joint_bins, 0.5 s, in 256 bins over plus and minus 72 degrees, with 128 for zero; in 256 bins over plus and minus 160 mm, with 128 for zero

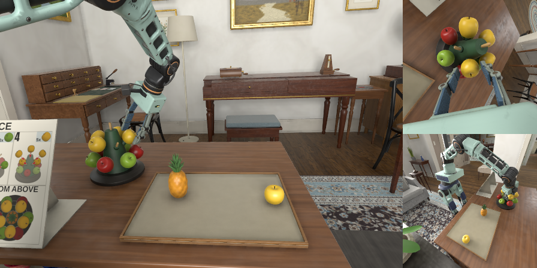R joints 27 66 28 61 11 56 9, 700 2 152, 15 54 -83, 45 71 55, 61. Torso joints 424. Base. Camera -77 -361 417, 93 14 -33, 14 -99 -5

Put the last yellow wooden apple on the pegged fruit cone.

138 111 119 149 123 115 125 129 128 128 128 128
